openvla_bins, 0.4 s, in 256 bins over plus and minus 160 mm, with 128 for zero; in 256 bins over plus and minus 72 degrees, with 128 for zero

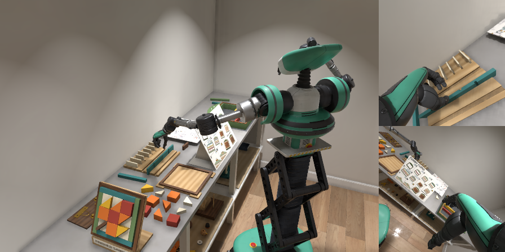R 625 -328 1976, 1 90 43, -95 -13 29, 96, tips 15 -12 123, 21 106 124, 4 106 125, -13 107 122, -28 104 102. L -177 126 1985, 0 90 44, 90 18 -39, 22, tips 15 -28 125, 24 -65 126, 6 -65 125, -10 -41 66, -22 -40 59. Base. Camera 1089, 0 -90 -43

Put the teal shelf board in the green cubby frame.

128 128 128 128 128 128 255 128 128 128 128 128 128 128 128 128 128 128 128 128 128 128 124 147 134 128 127 128 58 128 128 128 128 128 128 128 128 128 128 128 128 128 128 128 128 128 128
